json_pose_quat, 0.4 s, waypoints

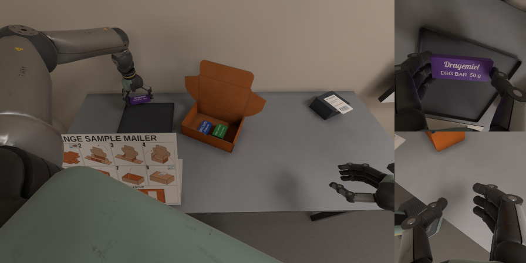R 468 -301 180, 35 66 -67, 89 -47 0, 44, tips 0 -31 145, 23 30 147, 0 30 146, -23 30 146. L 582 557 88, 7 4 -100, 63 -78 2, 95, tips 0 59 145, 23 -54 147, 0 -54 147, -23 -52 147. Base. Head 24 54. Camera 121 30 691, 53 24 -81, 41 -91 0
{"right": {"position": [0.468, -0.301, 0.180], "rotation": [0.210, -0.782, -0.472, -0.348], "gripper": 0.044, "thumb": [0.000, -0.031, 0.145], "index": [0.023, 0.030, 0.147], "middle": [0.000, 0.030, 0.146], "ring": [-0.023, 0.030, 0.146]}, "left": {"position": [0.582, 0.557, 0.088], "rotation": [0.005, -0.942, -0.334, -0.039], "gripper": 0.095, "thumb": [0.000, 0.059, 0.145], "index": [0.023, -0.054, 0.147], "middle": [0.000, -0.054, 0.147], "ring": [-0.023, -0.052, 0.147]}, "base": [0.000, 0.000, 0.000], "head": [0.420, 0.949]}

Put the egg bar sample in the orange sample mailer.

{"right": {"position": [0.468, -0.301, 0.179], "thumb": [0.000, -0.032, 0.145], "middle": [0.000, 0.031, 0.147]}, "left": {"position": [0.572, 0.506, 0.117], "rotation": [0.003, -0.876, -0.482, -0.034], "gripper": 0.080, "thumb": [0.000, 0.048, 0.146], "index": [0.023, -0.047, 0.148], "middle": [0.000, -0.045, 0.147], "ring": [-0.023, -0.051, 0.147]}, "head": [0.418, 0.950]}
